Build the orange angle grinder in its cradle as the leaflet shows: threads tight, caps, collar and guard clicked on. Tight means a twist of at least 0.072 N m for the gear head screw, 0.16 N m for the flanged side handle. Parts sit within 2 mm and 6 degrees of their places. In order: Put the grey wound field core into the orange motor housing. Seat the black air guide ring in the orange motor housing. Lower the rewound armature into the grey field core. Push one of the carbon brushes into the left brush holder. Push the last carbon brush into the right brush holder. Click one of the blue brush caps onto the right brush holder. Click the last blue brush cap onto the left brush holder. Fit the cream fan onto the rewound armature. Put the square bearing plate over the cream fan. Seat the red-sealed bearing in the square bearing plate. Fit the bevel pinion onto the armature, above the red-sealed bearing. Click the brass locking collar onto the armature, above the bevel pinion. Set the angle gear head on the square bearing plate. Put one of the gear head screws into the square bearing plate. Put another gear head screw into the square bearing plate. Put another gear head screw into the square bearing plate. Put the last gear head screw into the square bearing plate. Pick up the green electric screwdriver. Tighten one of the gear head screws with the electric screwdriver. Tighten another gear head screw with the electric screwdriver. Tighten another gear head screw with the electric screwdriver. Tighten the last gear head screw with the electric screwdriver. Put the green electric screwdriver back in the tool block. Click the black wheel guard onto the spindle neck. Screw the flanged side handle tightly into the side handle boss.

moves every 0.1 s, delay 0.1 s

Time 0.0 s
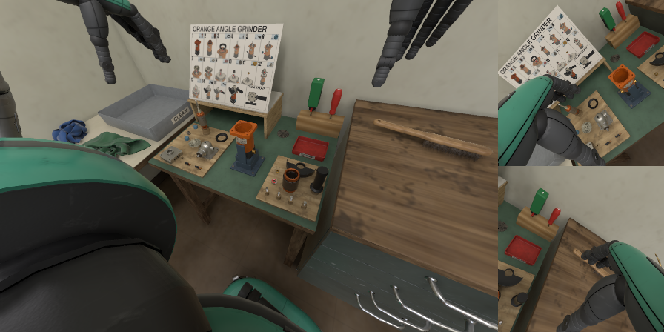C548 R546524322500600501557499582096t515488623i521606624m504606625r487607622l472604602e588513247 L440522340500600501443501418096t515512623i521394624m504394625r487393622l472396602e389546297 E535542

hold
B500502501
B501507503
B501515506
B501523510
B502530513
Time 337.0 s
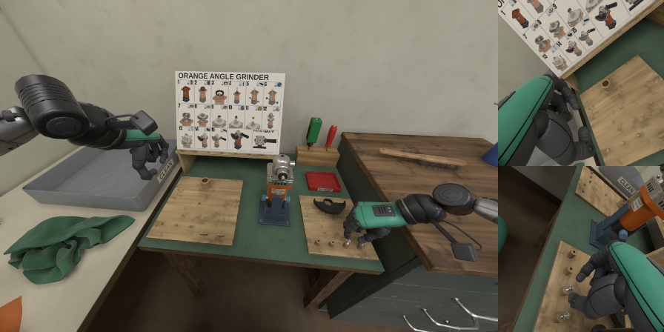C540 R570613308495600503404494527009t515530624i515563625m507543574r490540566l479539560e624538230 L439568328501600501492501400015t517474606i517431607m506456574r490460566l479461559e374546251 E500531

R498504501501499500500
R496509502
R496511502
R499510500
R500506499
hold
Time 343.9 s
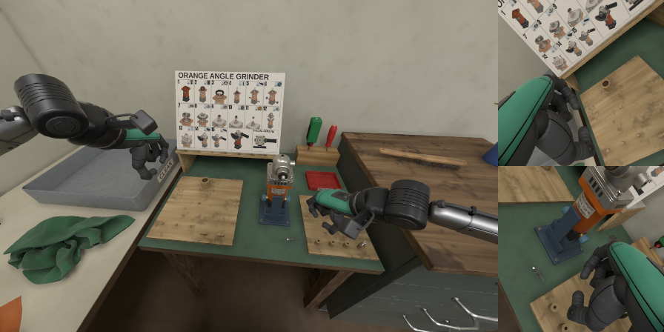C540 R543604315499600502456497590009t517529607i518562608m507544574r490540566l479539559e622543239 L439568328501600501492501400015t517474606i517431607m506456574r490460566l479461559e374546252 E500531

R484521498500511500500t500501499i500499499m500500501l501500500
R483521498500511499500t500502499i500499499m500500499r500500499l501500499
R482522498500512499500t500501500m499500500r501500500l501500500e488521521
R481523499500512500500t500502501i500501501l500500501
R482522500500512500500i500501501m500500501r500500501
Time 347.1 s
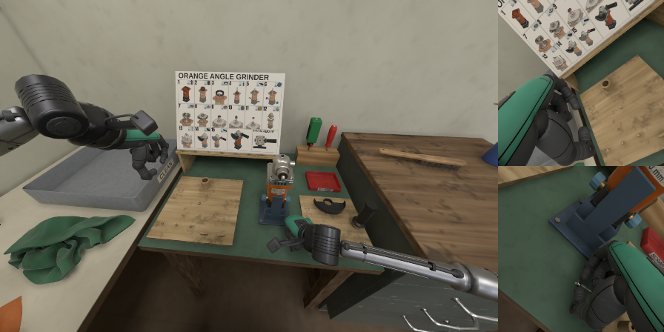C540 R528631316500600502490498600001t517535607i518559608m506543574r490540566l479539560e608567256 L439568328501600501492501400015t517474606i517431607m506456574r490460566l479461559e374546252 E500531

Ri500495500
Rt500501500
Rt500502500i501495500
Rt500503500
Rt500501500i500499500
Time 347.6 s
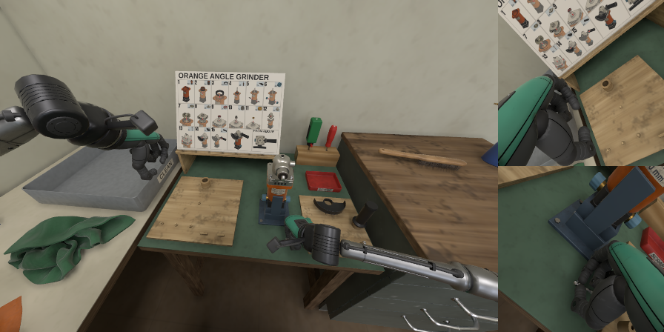C540 R528631316500600502490498600000t517538607i519554608m506543574r490540566l479539560e608567256 L439568328501600501492501400015t517474606i517431607m506456574r490460566l479461559e374546252 E500531

Rt500501498i500498498m500500499r500500499l500500499
Rt501503497i501497497m500500497r500500497l500500497
Ri501497498
Rt501503499m500500497r500500497l501500497
Ri500497499m500500497r500500497
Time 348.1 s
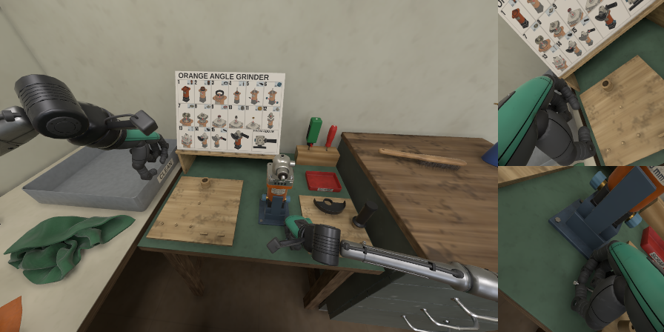C540 R528631316500600501490498600000t518538605i520553607m507543571r490540563l479539557e608567256 L439568328501600501492501400015t517474606i517431607m506456574r490460566l479461559e374546252 E500531

R500499500m500500497r500500497l501501498
R500496500m500500497r500500497l500500498
R500493500m500500497l500500498
R500491500
R500491500m500501498r500501499l500501499
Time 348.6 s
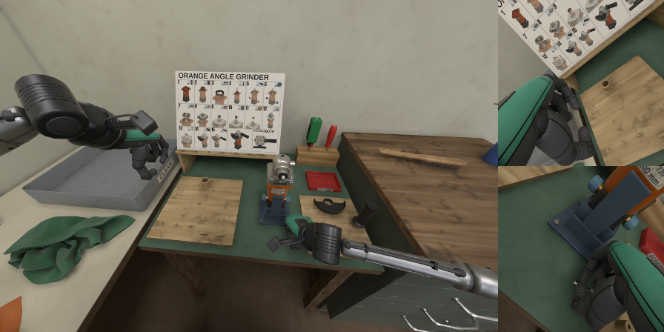C540 R528629316500600502490498600000t518539606i519552607m507544567r490540559l479540554e608567256 L439568328501600501492501400015t517474606i517431607m506456574r490460566l479461559e374546251 E500531

R500494500t500501500i500498500
Rm500500501r499502500
Ri500498499l500500501
Rt500502499m500500502r500500501
R500499499
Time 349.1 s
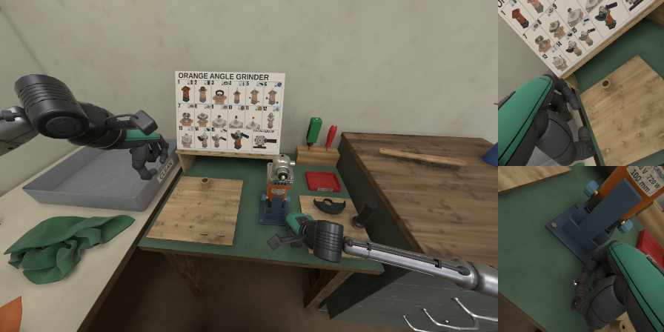C540 R528628316500600502490498600000t518538606i519552608m507544567r490542559l478541554e609566256 L439568328501600501492501400015t517474606i517431607m506456574r490460566l479461559e374546251 E500531

R500495496499499502500
R501490493497499505500
R501486490495498508500
R501484488493497510500
R503479491492496512500
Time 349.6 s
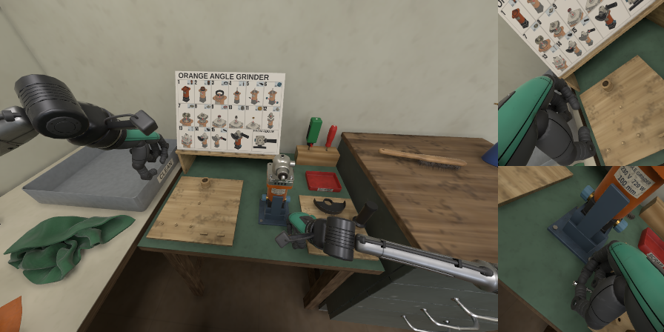C540 R528623312491600496488503599000t518539606i519552608m507544567r490541560l478540554e612563253 L439568328501600501491501400015t517474606i517431607m506456574r490460566l479461559e374546251 E500531

R504474496491496514500
R505471502491496515500t500503499i501497498
R505470506491496516500
R505470511491496516500i501496498m500500499r500501499
R506471514491496516500t500504499l500500499
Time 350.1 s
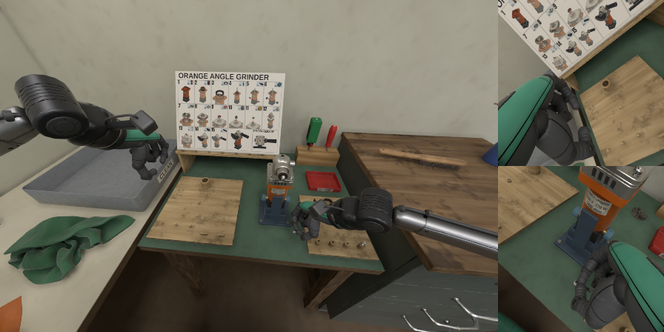C540 R529607312465591477477515596000t518539606i520552608m507544567r490541560l478540554e619550246 L439568328501600501492501400015t517474606i517431607m506456574r490460566l479461559e374546252 E500531

R506473516491497516500m500500498r500501498
R506473518491497517500l500501499
R505474519492497517500t500503498
R505475519492497517500
R504477520492497517500
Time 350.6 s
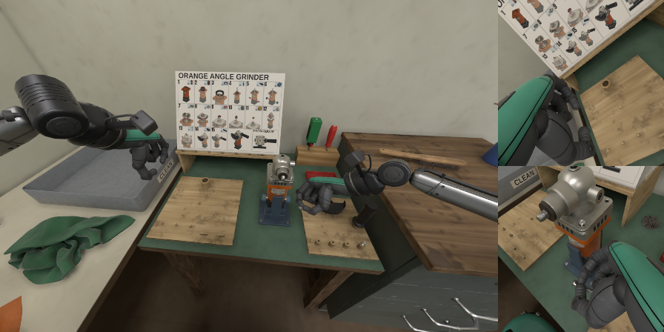C540 R531594320444574463466521592000t518539607i519552608m507544565r490542558l478541553e619549247 L439568328501600501492501400015t517474606i517431607m506456574r490460566l479461559e374546251 E500531

R504478521492497517500
R504479522493497516500
R504479522493498516500e489509518
R504480523492498517500e487509519
R503482524493498517500
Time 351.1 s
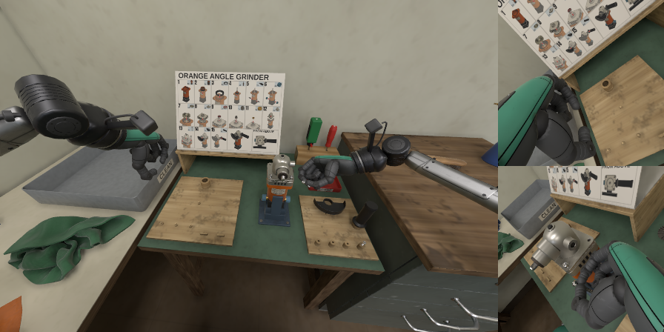C540 R533581331427548451455521587000t517539606i519552608m507544565r490542558l478541553e614554255 L439568328501600501492501400015t517474606i517431607m506456574r490460566l479461559e374546251 E500531

R502484525493499517500
R501486526493499517500
R501488527493499516500
R499491527493500515500
R498493524495500514500
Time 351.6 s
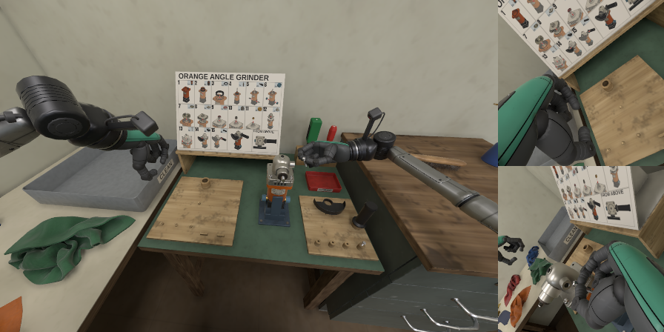C540 R533572345419517444447517583000t517539606i519552608m507544565r490542558l478541553e603561267 L439568328501600501492501400015t517474606i517431607m506456574r490460566l479461559e374546251 E500531

R497497519496500512500e475511518
R494500510497500507500e483511510
R491502501498500504500e492510502
R494502498e498507498
Re499503499
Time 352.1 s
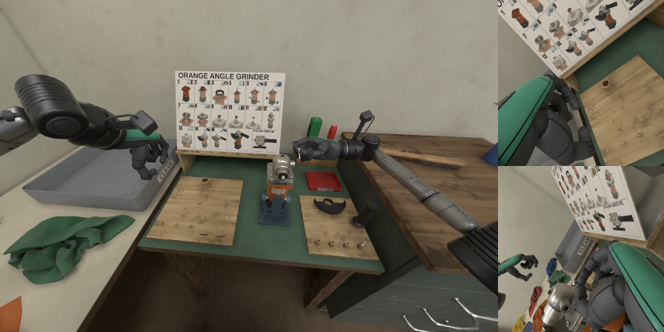C540 R530570351418500443444514581000t517539606i519552608m507544565r490542558l478541553e593566274 L439568328501600501492501400015t517474606i517431607m506456574r490460566l479461559e374546251 E500531

hold
hold
R498500498500500502500
R496500497500500504500
R495500497501499505500
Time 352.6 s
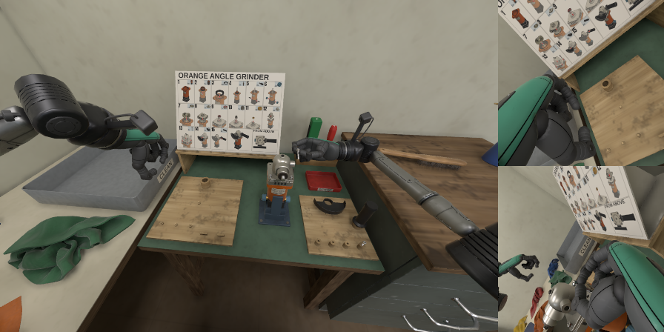C540 R530571350418499443444513582000t517539606i519552608m507544565r490542558l478541553e593568274 L439568328501600501492501400015t517474606i517431607m506456574r490460566l479461559e374546251 E500531

R495501497501499505500
R495501497501499505500e493510498
R494500497501499506500e491512498
R494501497500499506500e492511498
R495501497500500505500e493509498
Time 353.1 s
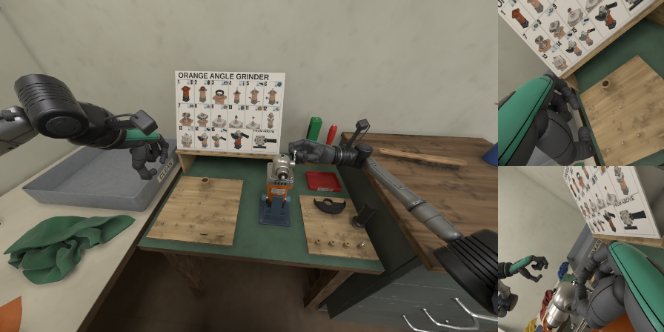C540 R527571349419492442441505581000t517539606i519552608m507544565r490542558l478541553e590572273 L439568328501600501492501400015t517474606i517431607m506456574r490460566l479461559e374546251 E500531

R495501496500500504500e493509497
R494501496501499504500e493508498
R493503495e496507497
R494502496
R497501497
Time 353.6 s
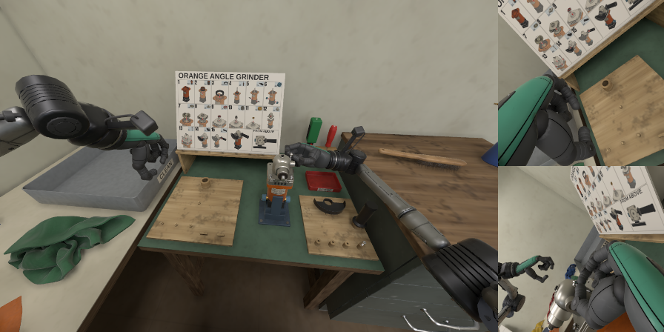C540 R523572346420487441440501580000t517539606i519552608m507544565r490542558l478541553e586577272 L439568328501600500492501400015t517474606i517431607m506456574r490460566l479461559e374546251 E500531

hold
Rt501503499i501495497m500500499l501500499
hold
hold
hold
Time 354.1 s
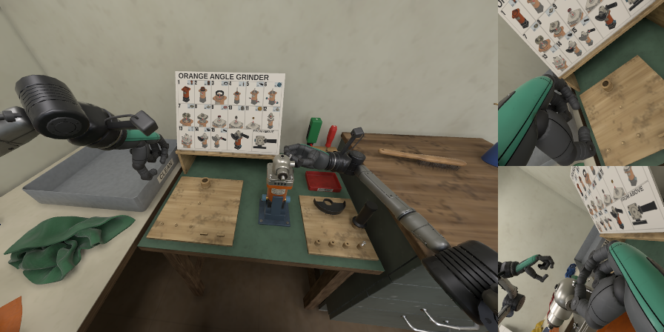C540 R523572346420487441440501580000t518539607i520552608m507544565r490542558l479541552e587577271 L439568328501600501492501400015t517474606i517431607m506456574r490460566l479461559e374546251 E500531

R500500500501500501500
R500501500502500501500
R500502500
R500503500
R500504500
